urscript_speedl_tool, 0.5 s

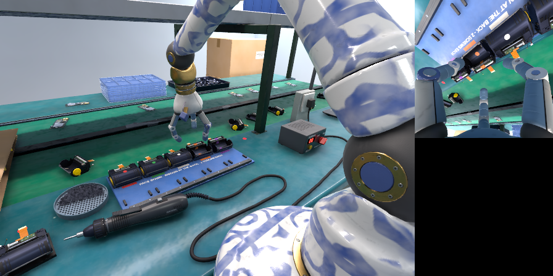R -40 310 662, 11 98 17, -84 1 54, 79, tips 0 -48 147, 41 23 147, -41 23 147. Base. Camera 399, 1 44 90, 100 -3 0

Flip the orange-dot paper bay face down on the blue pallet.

speedl(in_tool([0.018, 0.000, -0.013, 0.47, -0.25, -0.80]), a=5)
rq_move(111)
set_thumb([0.000, 0.000, 0.000])
set_index([0.000, 0.000, 0.000])
set_middle([0.000, 0.000, 0.000])
set_base([0.000, 0.000, 0.000])
